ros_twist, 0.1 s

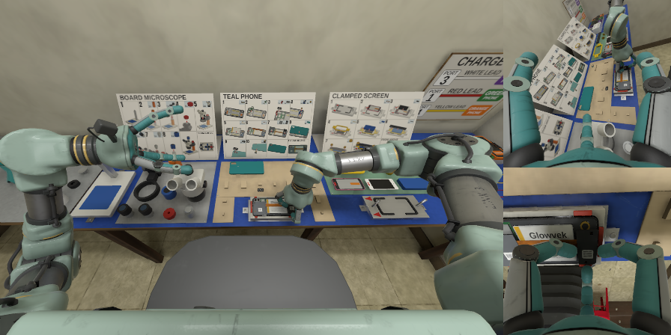R 391 -148 32, 0 0 -100, -51 -86 0, 33, tips 0 -25 132, 21 13 133, -21 12 132. L 405 169 331, 36 -90 -26, -92 -38 3, 142, tips 0 82 147, 71 -41 147, -71 -41 147. Base. Head 0 49. Camera 103 1 599, 66 0 -75, 0 -100 0

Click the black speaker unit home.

right_twist: {linear: {x: 0.000, y: 0.000, z: 0.000}, angular: {x: 0.00, y: 0.00, z: 0.00}}
right_gripper: {position: 0.026}
right_thumb: {thumb_x: 0.000, thumb_y: 0.049, thumb_z: 0.000}
right_index: {index_x: -0.038, index_y: -0.030, index_z: -0.001}
right_middle: {middle_x: 0.035, middle_y: -0.020, middle_z: 0.001}
left_twist: {linear: {x: 0.000, y: 0.000, z: 0.000}, angular: {x: 0.00, y: 0.00, z: 0.00}}
left_gripper: {position: 0.142}
left_thumb: {thumb_x: 0.000, thumb_y: 0.000, thumb_z: 0.000}
left_index: {index_x: 0.000, index_y: 0.000, index_z: 0.000}
left_middle: {middle_x: 0.000, middle_y: 0.000, middle_z: 0.000}
cmd_vel: {linear: {x: 0.000, y: 0.000}, angular: {z: 0.00}}
head: {pan: 0.00, tilt: 0.00}
